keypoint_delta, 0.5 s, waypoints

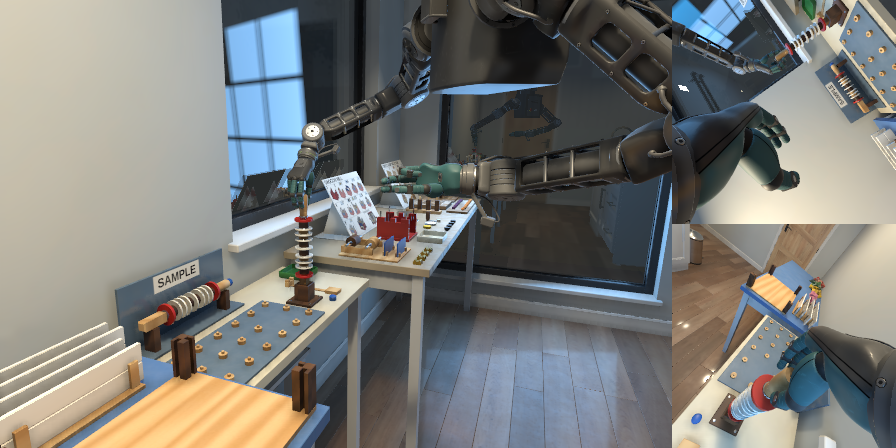R -101 238 1375, 0 100 1, -40 1 -92, 35, tips 15 22 125, 24 72 126, 6 72 126, -10 40 66. L 118 127 917, -94 2 -34, 34 1 -94, 45, tips 15 -17 124, 24 -77 126, 7 -77 125, -10 -40 66. Base. Camera 557, 0 22 98, 100 0 0

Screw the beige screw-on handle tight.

R500500502449500501551500499t500500500i500501500m500500500r500500500 L500500501501499494498500502t500500500i500500500m500500500r500500500 B500500500
